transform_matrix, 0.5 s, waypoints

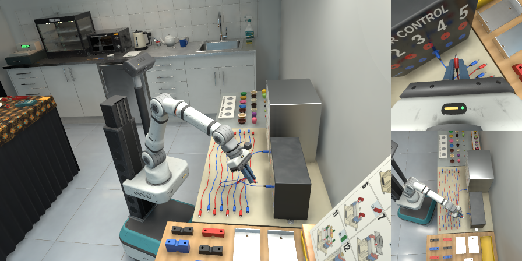R 702 -155 122, 56 -8 -82, -15 -99 0, 11. Base. Camera 998 -1059 909, -45 75 -49, 88 46 -11
matrix: 0.812 -0.147 0.565 0.702 -0.121 -0.989 -0.084 -0.155 0.571 0.000 -0.821 0.122; gripper: 0.011
base: 0.000 0.000 0.000

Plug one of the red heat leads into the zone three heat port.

matrix: 0.803 0.215 0.556 0.705 0.175 -0.977 0.125 -0.118 0.569 -0.003 -0.822 0.118; gripper: 0.000
